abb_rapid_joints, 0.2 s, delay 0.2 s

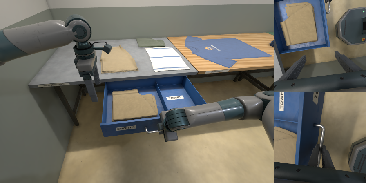R joints 70 45 -98 135 -139 85 2, 494 -186 680, 38 1 -93, -92 -2 -38, 12. L joints 99 31 -87 102 99 -96 -18, 591 123 928, 0 0 -100, -100 -1 0, 110. Torso joints 569. Base. Head -7 41. Camera 139 -10 1302, 74 -9 -66, -12 -99 0
T_ROB_R: MoveAbsJ [69.9,45.4,-98.3,134.7,-138.7,84.9,2.4], vmax, fine, tool0;
T_ROB_R: g_MoveTo 11.9;
T_ROB_L: MoveAbsJ [99.1,30.8,-86.5,101.7,99.0,-96.0,-18.0], vmax, fine, tool0;
T_ROB_L: g_MoveTo 109.6;
Set_torso [569.2];
Set_base [0.0,0.0,0.0];
Set_head [-6.9,41.3];

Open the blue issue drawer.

T_ROB_R: MoveAbsJ [70.0,45.4,-98.5,134.8,-138.6,84.9,2.5], vmax, fine, tool0;
T_ROB_R: g_MoveTo 27.9;
Set_base [0.1,0.0,0.0];
